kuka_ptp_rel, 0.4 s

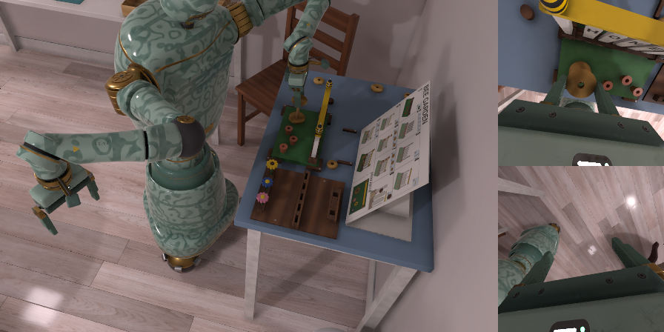R joints 115 10 70 113 27 126 9, 242 -565 227, 0 0 -100, 0 -100 0, 110. L joints 136 57 -123 140 118 -90 127, 380 234 109, 13 5 -99, 36 -93 0, 52. Torso joints 243. Base. Camera 877 -776 1038, -37 54 -76, 81 59 3

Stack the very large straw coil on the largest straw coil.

L: PTP_REL {A1 -2.50, A2 0.17, A3 -0.68, A4 0.33, A5 -4.04, A6 1.33, A7 0.59}
L: GRIP(42.3)
